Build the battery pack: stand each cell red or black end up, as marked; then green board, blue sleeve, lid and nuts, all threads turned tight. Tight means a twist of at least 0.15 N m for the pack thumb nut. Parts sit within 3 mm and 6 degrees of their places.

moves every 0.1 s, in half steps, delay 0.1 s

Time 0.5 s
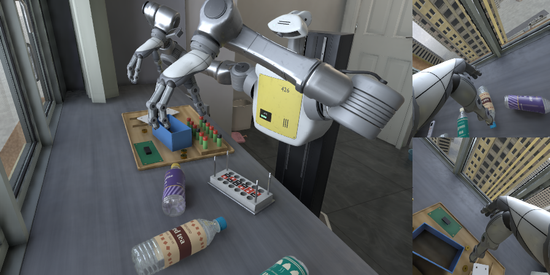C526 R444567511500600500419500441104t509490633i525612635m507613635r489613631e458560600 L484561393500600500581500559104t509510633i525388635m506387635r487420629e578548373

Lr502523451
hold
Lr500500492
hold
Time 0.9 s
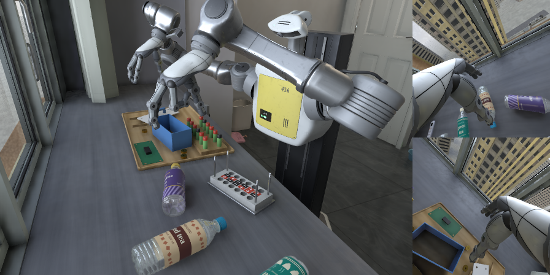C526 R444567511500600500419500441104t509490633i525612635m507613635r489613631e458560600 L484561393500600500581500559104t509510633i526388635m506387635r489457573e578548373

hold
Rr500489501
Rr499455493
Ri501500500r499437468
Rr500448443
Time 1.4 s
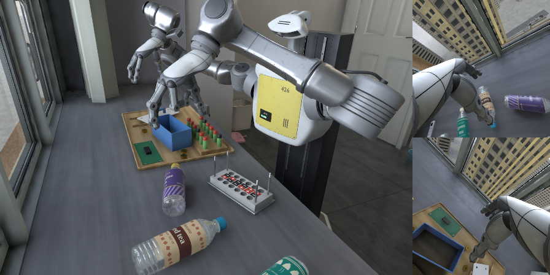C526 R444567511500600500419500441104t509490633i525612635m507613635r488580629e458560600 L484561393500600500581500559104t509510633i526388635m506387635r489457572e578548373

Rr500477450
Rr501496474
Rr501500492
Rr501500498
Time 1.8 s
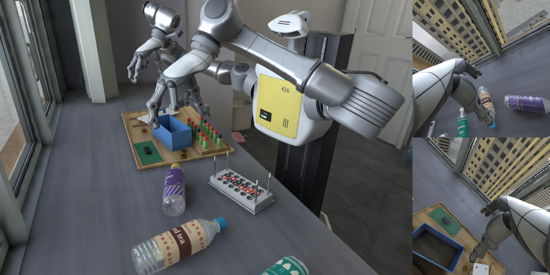C526 R444567511500600500419500441104t509490633i526612635m507613635r488543572e458560600 L484561393500600500581500559104t509510633i526388635m506387635r489457572e578548373

B497502499
B488506496
B476512492
B464518488
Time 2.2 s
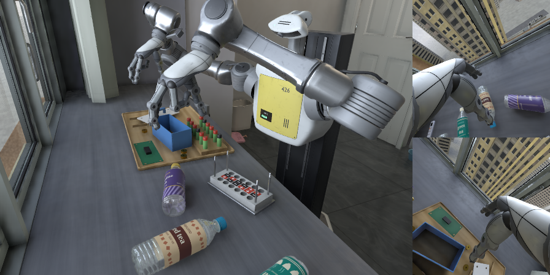C526 R445568512501600500419501442104t509490633i526612635m507613635r489543571e460560601 L484561394501600500581499558104t509510633i526388635m506387635r489457572e580548374

B455523485
L506498500 B448527482
B444529481
B444529481
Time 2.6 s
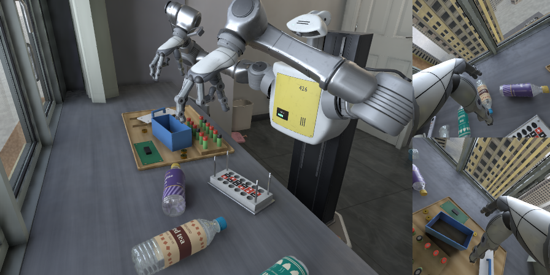C526 R466567521500600500416500445104t509490633i526612635m507613635r489543571e484560610 L500561402500600500584500555104t509510633i526388635m506387635r489457572e594548377

B447527482
B452525483
B459521486
B469516489
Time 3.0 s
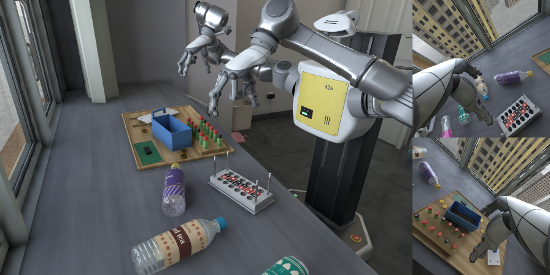C526 R492567532500600500413500450104t509490633i526612635m507613635r489543571e514560619 L520561411500600500587500550104t509510633i526388635m506387635r489457572e611548381

B481510493
B492504497
hold
hold
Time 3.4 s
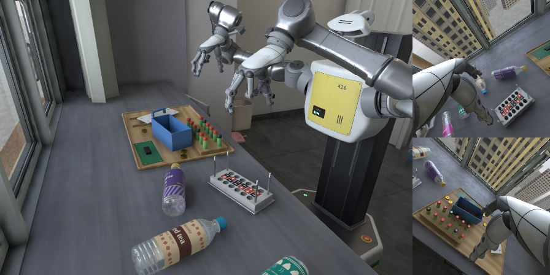C526 R503567535500600500412500452104t509490633i526612635m507613635r489543571e527560622 L527561414500600500588500548104t509510633i526388635m506387635r489457572e618548382

hold
hold
hold
hold
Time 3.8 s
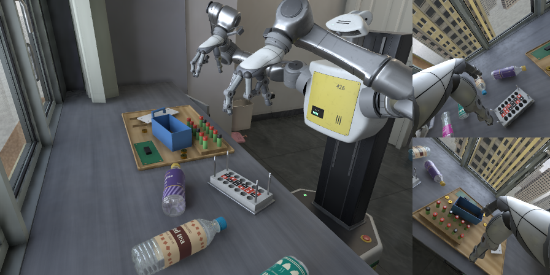C526 R502567536500600500412500452104t509490633i526612635m507613635r489543571e527560622 L527561414500600500588500548104t509510633i526388635m506387635r489457572e618548382

hold
hold
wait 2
R505498497498500500500
R506500491495502497500
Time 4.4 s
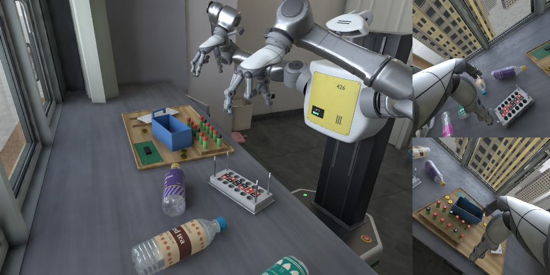C526 R502567536500600500412500452104t509490633i526612635m507613635r489543571e527560622 L527561414500600500588500548104t509510633i526388635m506387635r489457572e618548382

R510502482489502494500
R514504472482504488500e496508497
R520504463476506485500e498508500
R523504456471508480500e496514499
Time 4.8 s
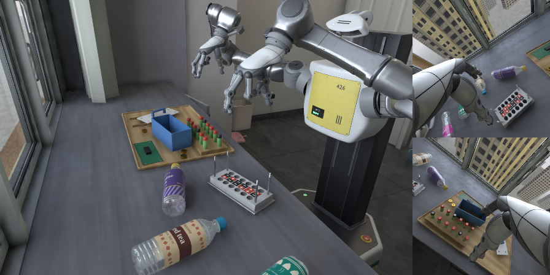C526 R504568532505600492412501453104t509490633i526612635m507613635r489543571e526561622 L527561414500600500588500548104t509510633i526388635m506387635r489457572e618548382

R529502449464510475500e495520497
R534498441460512468500e496518499
R539494438457514459500e496522501
R541488437453518450500e496524499
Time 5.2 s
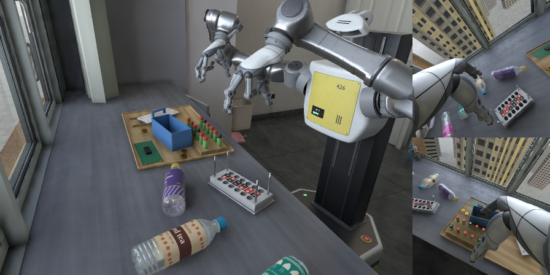C526 R510568520521592467409507459104t509490633i526612635m507613635r489543571e526564622 L527561414500600500588500548104t509510633i526388635m506387635r489457572e618548382

R541480435448520441500e496526497
R541468437448522433500e496528499
R536460442448526422500e496536501
R529450447446528412500e496538497
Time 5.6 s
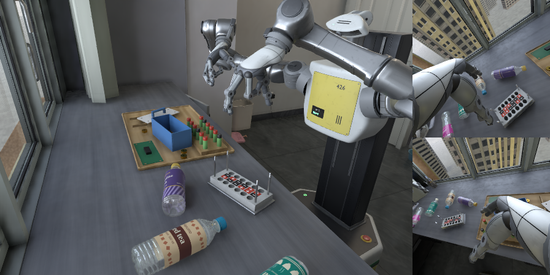C526 R519563505547560435412532466104t509490633i526612635m507613635r489543571e525568622 L527561414500600500588500548104t509510633i526388635m506387635r489457572e618548382

R517442454448530402500e498538502
R501438465450530390500e498540502
R483438474452528380500e498540500
R466442485454526373500e502536502
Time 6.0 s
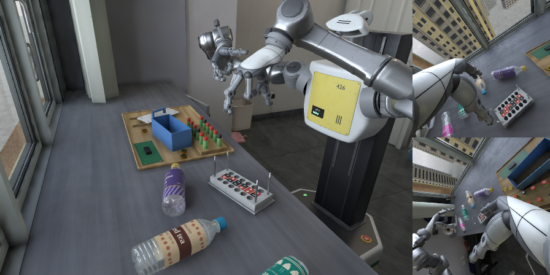C526 R523549494549494413442573463104t509490633i526612635m507613635r489543571e525575622 L527561414500600500588500548104t509510633i526388635m506387635r489457572e618548382

R458450496461522366500
R458458504468514361500
R468466508477504357500
R480466506482496352500
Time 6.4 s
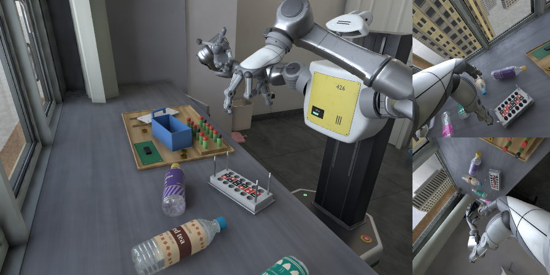C526 R512536493500443418516581444104t509490633i526612635m507613635r489543571e526581623 L527561414500600500588500548104t509510633i526388635m506387635r489457572e618548382

R484462507485490346500e503478507
R478462506484490346500e507472507
R470470506483494348500
R466488506485498348500
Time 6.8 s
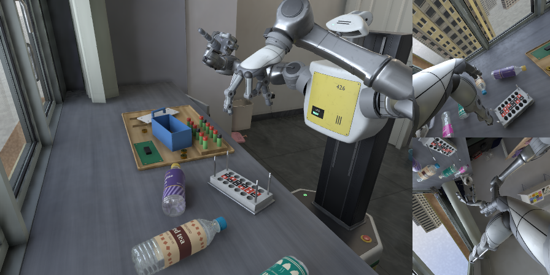C526 R505529494448467422579514441104t509490633i526612635m506613635r489543571e527576625 L527561414500600500588500548104t509510633i526388635m506387635r489457572e618548382

R467506502487500349500
R469520500491502351500
R470534496491508358500
R467548491497520369500
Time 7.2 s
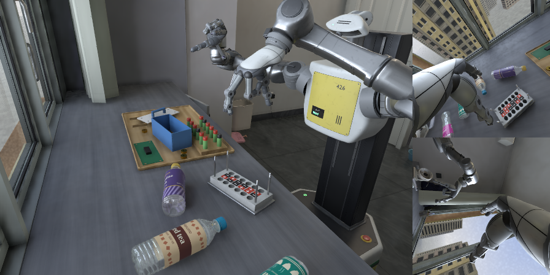C526 R497533495444527422545431444104t509490633i526612635m506613635r489543571e529570627 L527561414500600500588500548104t509510633i526388635m506387635r489457572e618548382

R462560486508532389500e488468477
R464564487519538416500
R473566491528538438500
R484564499534536452500e483458464
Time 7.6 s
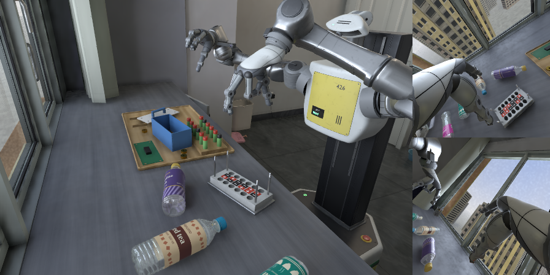C526 R489547493469567432470426440104t509490633i526612635m506613635r489543571e527563624 L527561414500600500588500548104t509510633i526388635m506387635r489457572e618548382

R494562509535534458500e487456465
R505556517536532464500e490458469
R511552525537528469500e492460470
R515544529536526474500e494462470
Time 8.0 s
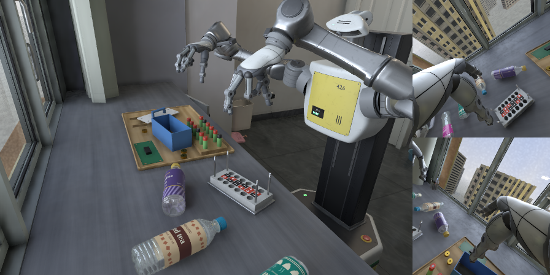C526 R487562495482589458434457438104t509490633i526612635m506613635r489543571e525554617 L527561414500600500588500548104t509510633i526388635m506387635r489457572e618548382

R518536532535524478500e495466475
R520528533532522482500e495470475
R519522530527518485500e496474479
R517516528523514488500e499476484
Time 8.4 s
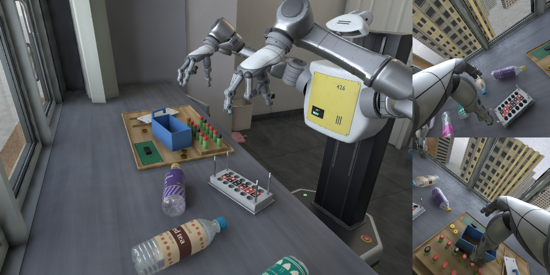C526 R491571503493598483418484445104t509490633i526612635m506613635r489543571e524547613 L527561414500600500588500548104t509510633i526388635m506387635r489457572e618548382

R515510525520512492500e499480485
R513506519516508493500e496488487
R510504512511506496500e496492489
hold
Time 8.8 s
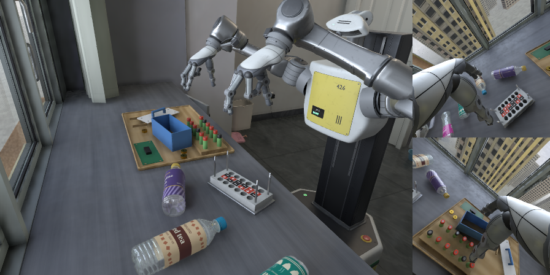C526 R494574509499600498413498451104t509490633i526612635m506613635r489543571e525543611 L527561414500600500588500548104t509510633i526388635m506387635r489457572e618548382

R504500503
hold
R502498500
hold
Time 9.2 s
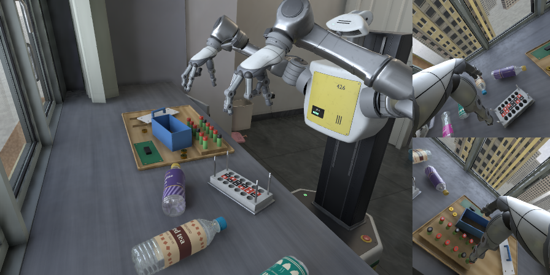C526 R495575510500600500412500452104t509490633i526612635m506613635r489543571e525542610 L527561414500600500588500548104t509510633i526388635m506387635r489457572e618548382

hold
hold
R504496501
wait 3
Re493512495
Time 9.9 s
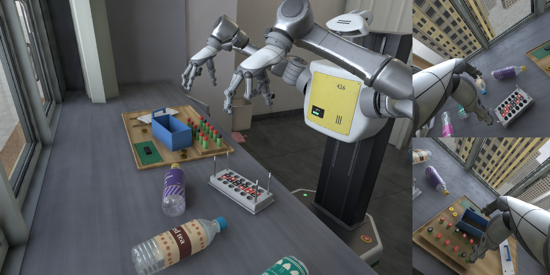C526 R495575510500600500412500452104t509490633i526612635m506613635r489543571e525542610 L527561414500600500588500548104t509510633i526388635m506387635r489457572e618548382

Re484530489
Re476546485
Re472556478
Re470562476
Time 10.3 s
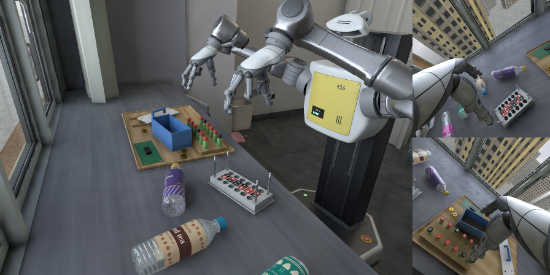C526 R495574510500600500412500452104t509490633i526612635m506613635r489543571e522547609 L527561414500600500588500548104t509510633i526388635m506387635r489457572e618548382

Re471566472
Re472566466
Re473570462
hold
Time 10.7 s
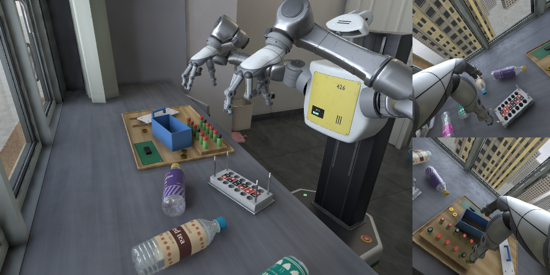C526 R495574510500600500412499452104t509490633i526612635m506613635r489543571e515564603 L527561414500600500588500548104t509510633i526388635m506387635r489457572e618548382

Re491520482
hold
hold
hold
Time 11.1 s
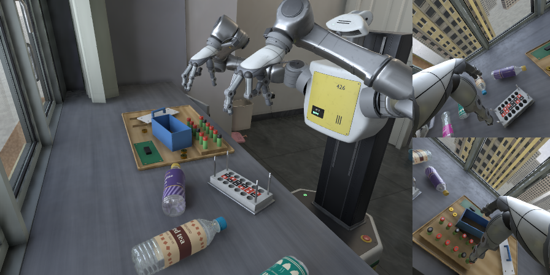C526 R495574510500600500412500452104t509490633i526612635m506613635r489543571e514566601 L527561414500600500588500548104t509510633i526388635m506387635r489457572e618548382

R491502513t501505501i500496501m500496500 L500506510t501495501i500504501m500503500
R476504528t501509501i500493501m500493500 L498512522t501491501i500508501m500507500
R461508545t502511500i500490500m500490500 L496518532500502500500t502489500i500510500m500510500
R450512557t502510500i500490500m500490500 L495522538t502490500i500510500m500511500
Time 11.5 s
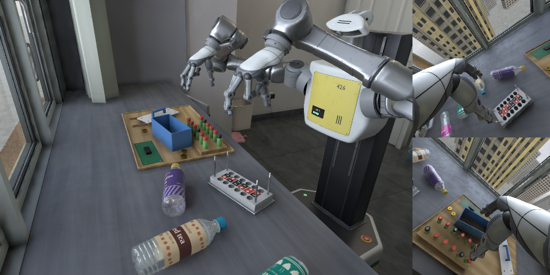C526 R492575512500600500412500452097t509495634i526608636m506609635r489543571e515567604 L527562416500600500588500548097t509505634i526392636m506391635r489457572e617549383

R442514566500500500500t502509500i500491499m500490500 L493526544500504500500t502491500i500509500m500511500
R439514570t502509500i500491500m500490500 L492530549t502491500i500510500m500510500
R439512570t502510500i500490500m500489500 L492532553500502500500t502490500i500510500m500510500
R440514568500500500500t502511500i500489500m500489500 L492534553500502500500t502489500i500510500m500511500
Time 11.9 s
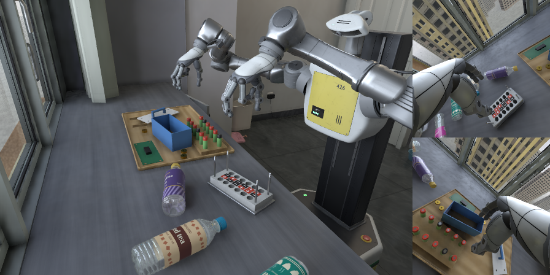C526 R480578526500600500412500452071t512508634i526595635m506596635r489543571e521569615 L525568425500600500589500546071t512492634i526406636m506405635r489457572e613551384

R445512561t502510500i500489500m500489500 L492534553500504500500t502490500i500510500m500511500
R453510552t502509500i500489500m500489500 L492534553t502491500i500510500m500511500
R466506540t501509500i500490500m500489500 L491534553502504500500t501491500i500510499m500511500
R478504528t501509500i500490500m500489500 L494532552t501491500i500511499m500511500
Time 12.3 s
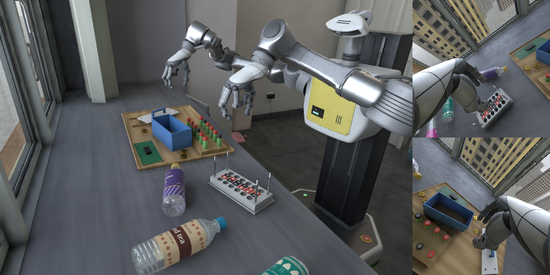C526 R468581539501600500412501452045t514520634i526581636m506581635r489543571e526570623 L522576437500600500590500544045t514480634i526419636m506419635r489457572e606554388

R489500514t501509500i500494500m500495500 L493534554500502500500t501491500i500506500m500505500
Rt500502500i500495500m500495500 L492532553500504500500t500498500i500504500m500505500
R502498498t500503500 L492532553t500497500i500503500e469512524
Rt500502499i500497499m500498499 L492534551500502502500t500498499m500502499r500500499
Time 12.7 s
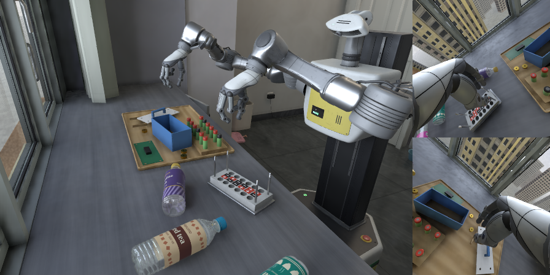C526 R464582543501600500412500452025t515530634i526571636m506572635r489543571e527570625 L520583448501600500591500542026t515470634i526428635m506428635r489457572e598558393

Rt501512497i499494498m500495498r500501498 L492534553500504502500t501487497i499506499m500506498r500500497
Rt500501500i500501500m501500500r500501500 L492534553t500499500i500500501m501500500r501500500
Rt500502500i500499500m500498500 L492532553502502500500t500496499i500502499m500502499r501500500
Rt500507498i499496499m500496499r500500498 L493532554500504500500t499505502i500498500m500497501r500500501
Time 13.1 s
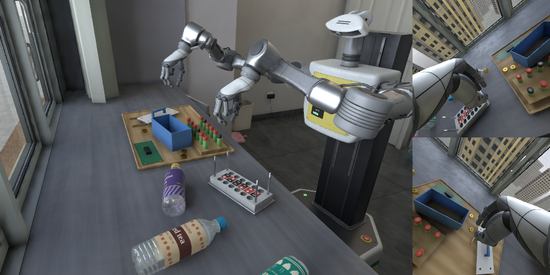C526 R464582543500600500412500452014t516536633i525566634m507567634r489544570e527570624 L517591460500600500592500540014t516463633i525433635m507433634r489457570e592560398

Rt499497501i500501501m500502501r500499501 L493534554
Rm500503501 L492534553i500498501
Ri501504501 L492532553502502500500
L492532551502504500500
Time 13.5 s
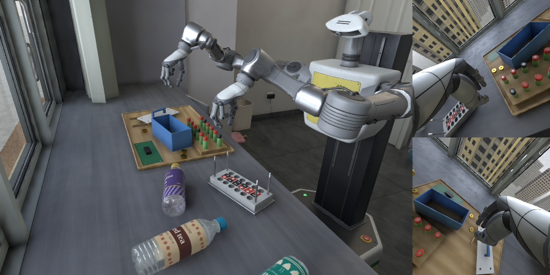C526 R464582543500600500412500452018t516534634i525568636m507568635r489543571e527570624 L515598471500600499592500539021t515468634i525431635m507431635r489457571e585564406

L493530547500504502500
L493528544e478514530
L495524536502502500500e483512525
L497522526502502500500e489512516
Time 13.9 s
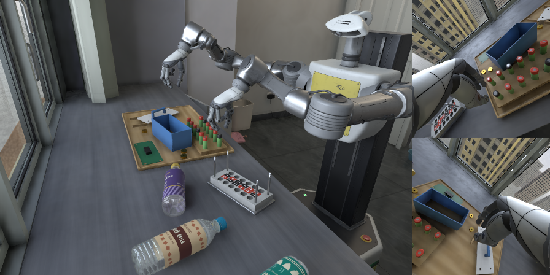C526 R464582543500600500412500452021t515531634i526569635m507569635r489543572e527570624 L513605482500600499593500537021t515468635i525431636m507431635r489457571e579568413

L501518515
L503514505
L502508498
L502502498
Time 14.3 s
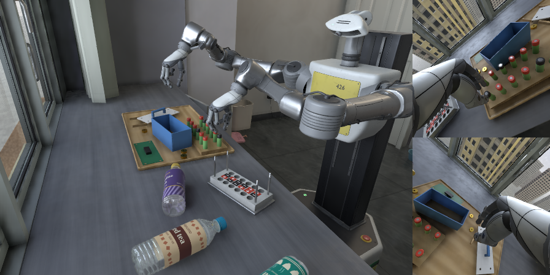C526 R464582543500600500412500452022t515531634i526569635m507569635r489543572e527570624 L512609486500600500593500536021t515468635i525431636m507431635r489457571e577570415

hold
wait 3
L504496499
hold
hold
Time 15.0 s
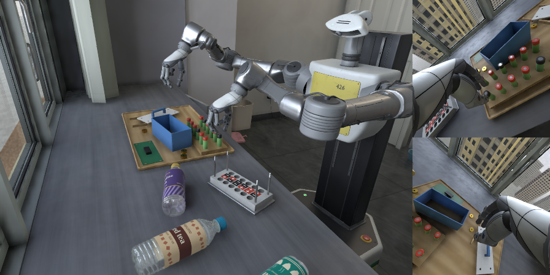C526 R464582543500600500412500452022t515531634i526569635m507569635r489543572e527570624 L512610486500600500593500536021t515468635i525431636m507431635r489457571e577570415

hold
L503514496
L503530496
L502534498
L502528500
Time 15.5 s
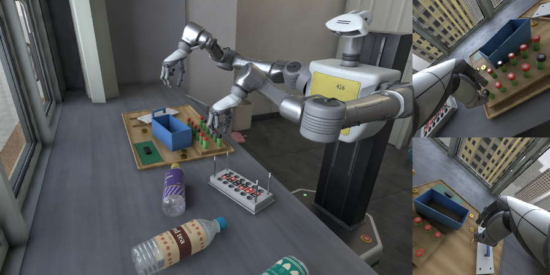C526 R464582543500600500412500452022t515531634i526569635m507569635r489543572e527570624 L513613485500600500593500536021t515468635i525431636m507431635r489457571e578572415

L504516501
L502504498
L502498498
hold
Lt501497500i500502500m500501500
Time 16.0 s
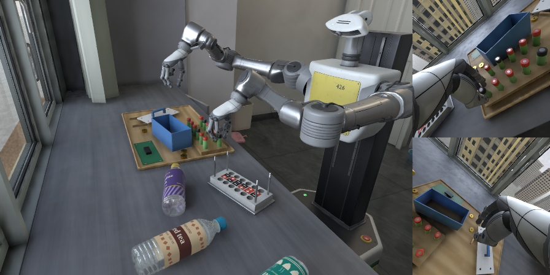C526 R464582543500600500412500452022t515531634i526569635m507569635r489543572e527570624 L513617485500600500593500536021t515468635i525431636m507431635r489457571e578575415

Lt501494500i500506500m500505500
Lt501494500
Lt501495500i500506500m500505500
Lt500499500i500501500m500505500
Lt500498499i500502499m500501500
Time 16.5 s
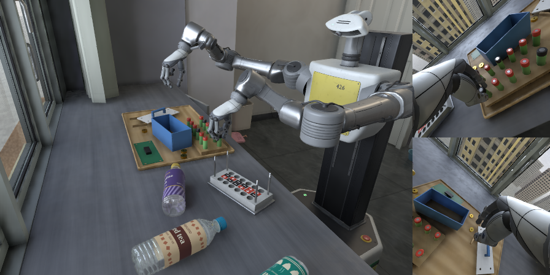C526 R464582543500600500412500452022t515531634i526569635m507569635r489543572e527570624 L512617485500600500593500536012t516464635i526435636m507435635r489457571e578575415

Lt501493498i499504499m500501499
Lt501488496i499506498m500502498r500500497
L502494500t501490497m500503498
L502478500t501491497m500504498r500500497
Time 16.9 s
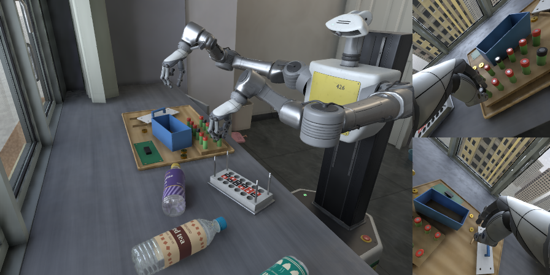C526 R464582543500600500412500452022t515531634i526569635m507569635r489543572e527570624 L512617485500600500593500536011t516463634i526436636m507436635r489457570e578575415

L503458495500502500500t501491498i499506498r500500497
L510446469500506500500t501491498r500500497
L516444442500512500500t501490497r500500497
L521456416500516500500t501490497r500499497e556478425
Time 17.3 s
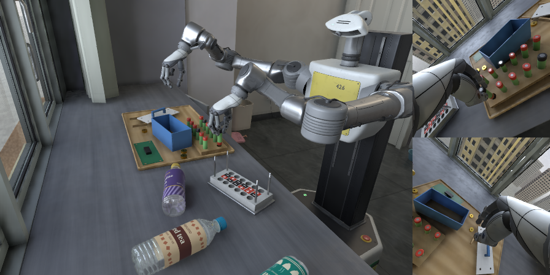C526 R464582543500600500412500452022t515531634i526569635m507569635r489543572e527570624 L513610483500600500594500534010t516463635i526436636m507436635r489457566e579571413

L523472403500520500500t501489497i499507498r500499497
L524480397500522500500t501488497m500505499
L524480397500522500500t501488496m500505498r500499498
L525480395500522500500t501488497
